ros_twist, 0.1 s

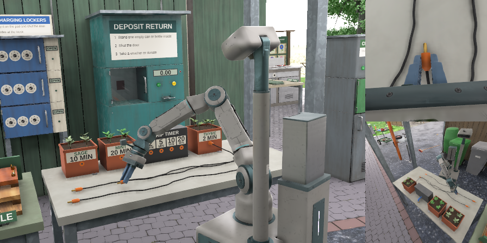R 558 263 40, 6 57 -82, 99 -11 -1, 15. Base. Camera -747 1118 602, 72 -67 -20, -69 -73 -4

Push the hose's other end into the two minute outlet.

twist: {linear: {x: 0.032, y: -0.098, z: 0.117}, angular: {x: -0.01, y: 0.00, z: -0.65}}
gripper: {position: 0.000}
cmd_vel: {linear: {x: 0.000, y: 0.000}, angular: {z: 0.00}}
